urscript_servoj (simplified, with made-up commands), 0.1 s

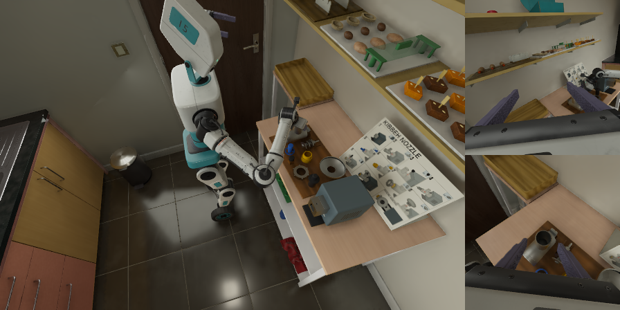R joints 63 55 -58 115 -108 71 14, 520 -160 146, 43 38 -82, 66 -75 0, 81. L joints 43 73 52 139 -66 92 32, 279 268 523, 87 -47 -17, -48 -87 -6, 128. Torso joints 397. Base. Camera 81 -898 1075, 5 57 -82, 97 -22 -10
right: servoj([1.1050, 0.9573, -1.0140, 2.0146, -1.8863, 1.2360, 0.2499])
right: rq_move(94)
left: servoj([0.7467, 1.2723, 0.9077, 2.4183, -1.1572, 1.6067, 0.5617])
left: rq_move(0)
set_torso([0.397])
set_base([0.000, 0.000, 0.0000])

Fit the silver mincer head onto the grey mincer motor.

right: servoj([1.0806, 0.9171, -1.0379, 1.9737, -1.9330, 1.2062, 0.2454])
set_base([0.000, 0.000, -0.0002])
